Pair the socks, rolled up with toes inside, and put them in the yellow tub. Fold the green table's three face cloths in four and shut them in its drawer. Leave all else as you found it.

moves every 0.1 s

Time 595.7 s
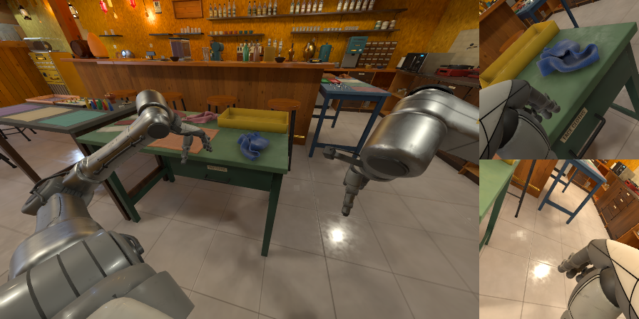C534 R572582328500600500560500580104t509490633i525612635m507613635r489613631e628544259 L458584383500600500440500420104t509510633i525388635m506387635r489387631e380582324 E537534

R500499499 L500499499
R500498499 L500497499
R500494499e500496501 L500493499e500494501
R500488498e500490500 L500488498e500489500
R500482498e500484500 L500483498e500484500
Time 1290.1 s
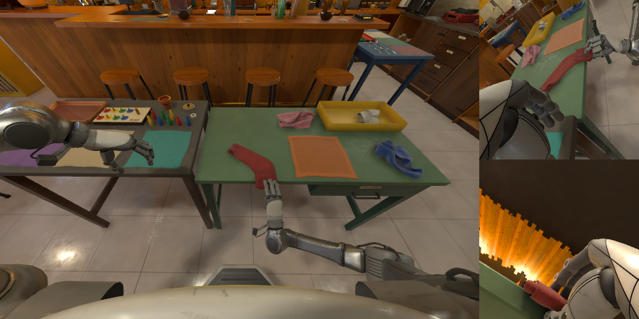C550 R529655344493509599499400509018t516532634i525567636m507567636r489566632e603634263 L414604331500600500413500450071t512492634i525406636m506405635r488405631e348525250 E500550

R501497499499500501500t501504500i500494500m500494499
R501496499t501504500i500494499m500494499r500494499
R501496499499500500500t501504500i500493499m500494499r500494499
Rm500495500r500494500
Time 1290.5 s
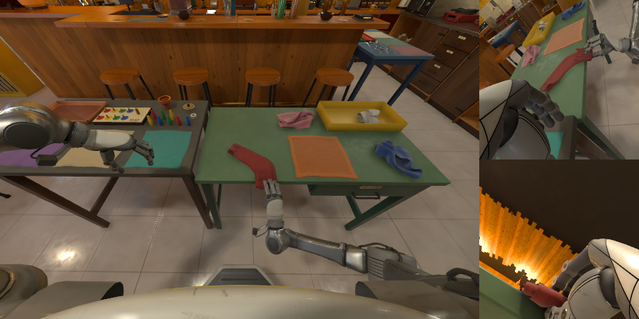C550 R529654343493510599499401510008t516537634i526561636m507561636r489559631e604634263 L414604331500600500413500450071t512492634i525406636m506405635r488405631e348525250 E500550

R501499499499500500500t501504500i499495500m500495500r500495500
Rt501505500i499494500m500494499r500495500
Rt501506500i499493500m500493499r500494499
Ri499491498m500492498
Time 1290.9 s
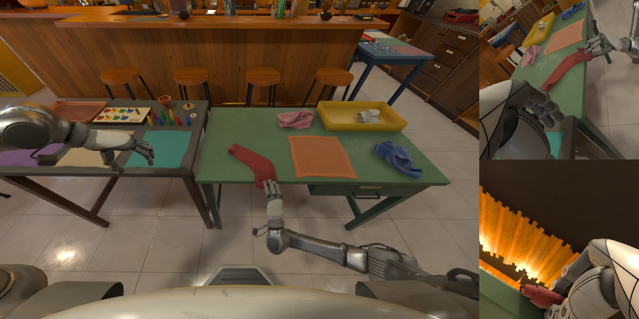C550 R529654343493511599499401511006t516537636i526559637m507559637r489554632e604634263 L414604331500600500413500450071t512492634i525406636m506405635r488405631e348526250 E500550

Rt501509498i499493498m499495498r500496499
Rt502517495i498490497m499493497
Rt503524492i497487495m499491496
Rt503525492i496486495
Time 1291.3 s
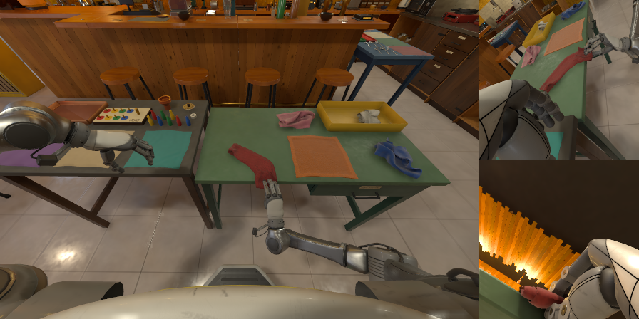C550 R529653343493510599500401510004t516538636i526558637m507559638r489554632e604634263 L414604331500600500413500450071t512492634i525406636m506405635r488405631e348526250 E500550

Rt503524492m499490495
Rt503523492
Rt503523492
R501501500t503523492
Rt503523492
R501500500498499500500t503523492
R501498500495499500500t503523492
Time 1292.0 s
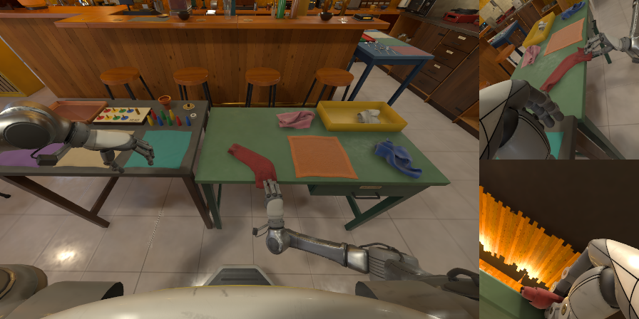C550 R529653344492512599499401512004t516538636i524558637m506559637r489554632e605633263 L414604331500600500413500450071t512492634i525406636m506405635r488405631e348526250 E500550

R501496500492499499500t503523492
R501494500489499499500t503523492
R501492501486499499500t503523492
R501490502484499499500t503523492
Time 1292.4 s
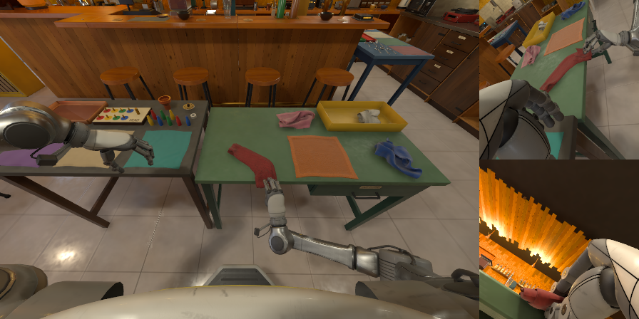C550 R529651344492529595497404529003t516538636i524557637m506558637r489552632e609631260 L414604331500600500413500450071t512492634i525406636m506405635r488405631e348526250 E500550

R501489502483499499500t503523492
R500488501483498498500t503523492e514491498
R500487502484498498500t503523492e513491501
R500487503484497498500t503523492
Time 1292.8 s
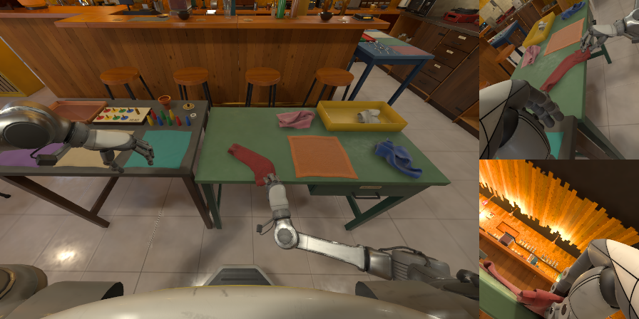C550 R529647345491551585494414551003t516538636i524557636m506558637r489552631e615627259 L414604331500600500413500450071t512492634i525406636m506405635r488405631e348525250 E500550

R500487504484497498500t503523492i498486495
R500487505484497498500t503524492
R500487506484497497500t503524492
R500487506483496497500t503524492e507488518
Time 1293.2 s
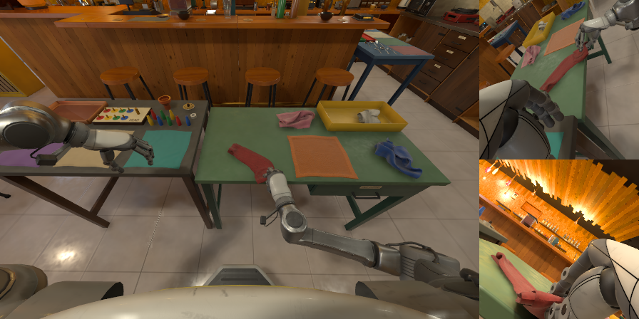C550 R528643347489571570488429569003t516537636i525555636m506558637r489551631e619624261 L414604331500600500413500450071t512492634i525406636m506405635r488405631e348525250 E500550

R499486507483496497500t503524492e507485524
R499487508484497497500t503524492e505484528
R498489508484497497500t503524492
R498491508483496497500t503524491
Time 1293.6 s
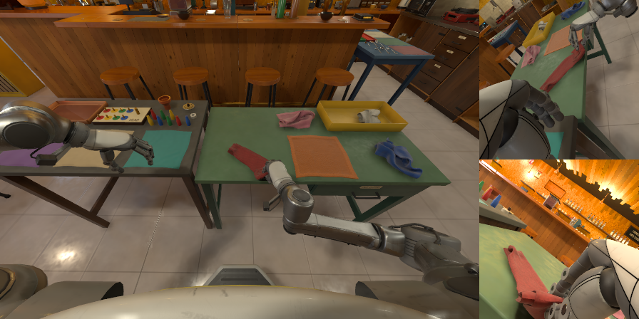C550 R528639349489585551481448583003t516537636i525555636m506558637r489551631e621618272 L414604331500600500413500450071t512492634i525406636m506405635r488405631e348525249 E500550

R498491509483496496500t503524491
R498491509484496496500t503524491
R498492510484496495500t503525492
R497493511484495495500t503525492e498470538
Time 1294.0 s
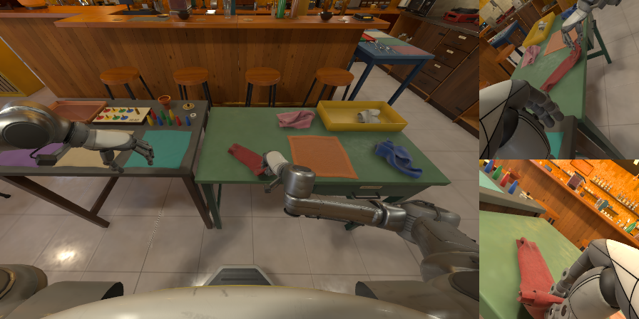C551 R527637353493595529473470591003t516537636i525555636m506557637r489551631e621609285 L414604331499600500413500450071t512492634i525406636m506405635r488405631e348525249 E500550

R497493512484495495500t503525491
R496493512484495495500t503525491
R496494512484495495500t503525491
R496496513484496495500t503525491
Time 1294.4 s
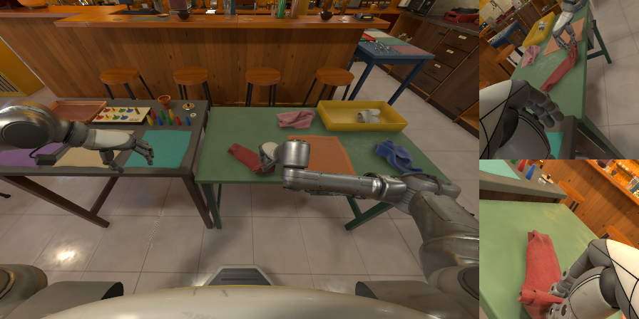C551 R525635357498600507465493593003t516537636i525555636m506557636r489551631e619596299 L414604331499600500413500450071t512492634i525406636m506405635r488405631e348525249 E500550

R496497513484496494500t503525491
R495498513484495494500t503525491
R494499513485494493500t503525491
R495500512485495493500t503525491
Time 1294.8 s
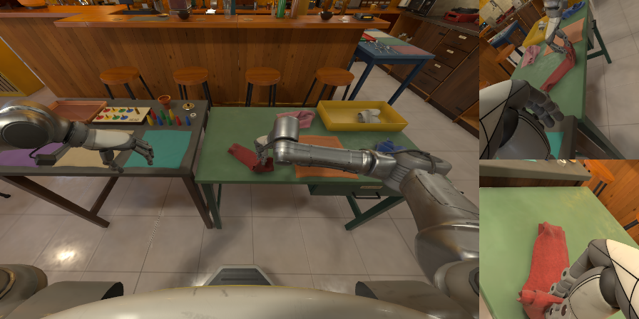C551 R523635362509598485459518589003t516537636i525555636m506557636r489551631e613587311 L414604331499600500413500450071t512492634i525406636m506405635r488405631e348525249 E500550

R494501512485495493500t503525491
R494502513486495493500t503525491
R494503513486494492500t503525491
R494503513486494492500t503525491
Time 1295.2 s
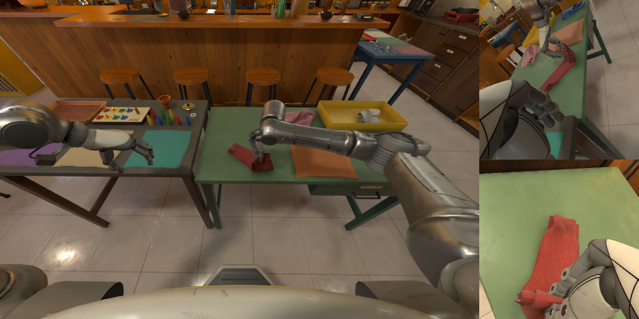C551 R521636367521591465455541580003t516537636i525555636m506557636r489551631e602580320 L414604331499600500413500450071t512492634i525406636m506405635r488405631e348525249 E500550

R494504513486494492500t503525491
R494505512486495492500t503525491
R494507511487495492500t503525491
R494508511488495491500t503525491
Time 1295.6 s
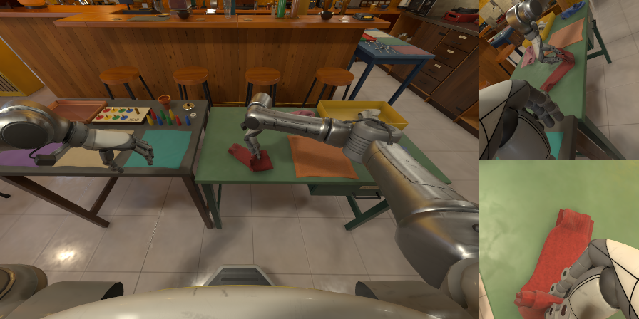C551 R519638371534579450456561566003t516537636i525554636m506557636r489551631e588576328 L414604330499600500413500450071t512492634i525406636m506405635r488405631e348525249 E500550

R495511512488494490500t503525491
R495512512488494490500t503525491
R495512510489495492500t503525491
R496511508490495493500t503525491
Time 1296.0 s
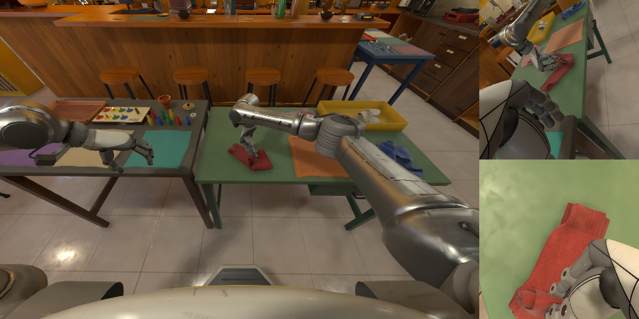C551 R517643376547564440460577550003t516537636i525554636m506557636r489551631e568575332 L414604330499600500413500450071t512492634i525406636m506405635r488405631e349525248 E500550

R498509506493496494500t503525491
R499507503495497495500t503525491
R500503501t503525491
Rt503525491
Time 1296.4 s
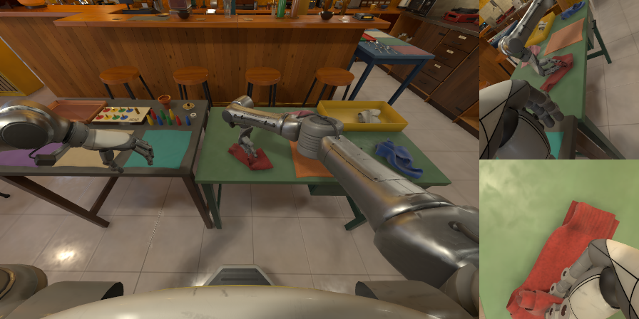C551 R516645377553557437463582543003t516537636i525554636m506557636r489551631e555575333 L415604330500600500413500450071t512492634i525406636m506405635r488405631e349525248 E500550

Rt503525491
Rt503525491
Rt503525491
Rt503525491
Rt503525491
Rt503525491
Rt503525491
Rt503525491
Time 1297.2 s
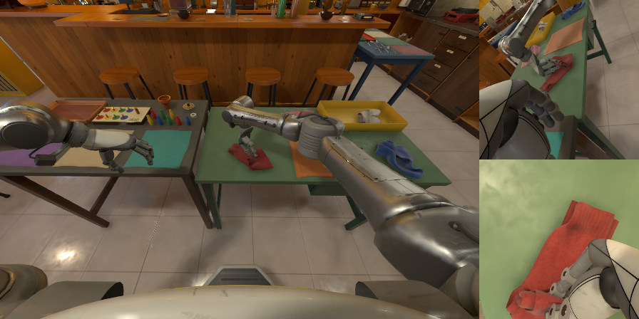C551 R516645377553557438463582544003t516537636i525554636m506557636r489551631e555576333 L415604330500600500413500450071t512492634i525406636m506405635r488405631e349525249 E500550

R501498498501500501500t503525491
R502495496503501502500t503525491
R504492493505503504500t503525491e526496501
R505489491507504506500t503525491
